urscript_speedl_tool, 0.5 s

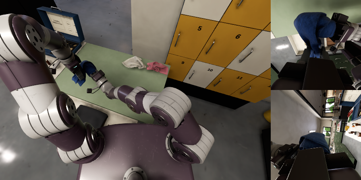R -292 548 481, -70 -36 62, -18 92 34, 9. L -311 539 404, 1 100 1, 75 0 -66, 36. Base. Head 0 60. Camera 1067, 0 87 50, 100 0 0

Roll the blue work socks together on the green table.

speedl(in_tool([0.000, 0.001, 0.000, 0.00, -0.01, -0.02]), a=5) # right
rq_move(254) # right
speedl(in_tool([-0.029, -0.015, -0.052, 0.01, -0.01, 0.00]), a=5) # left
rq_move(147) # left
set_base([0.000, 0.000, 0.000])
set_head([0.00, 0.00])
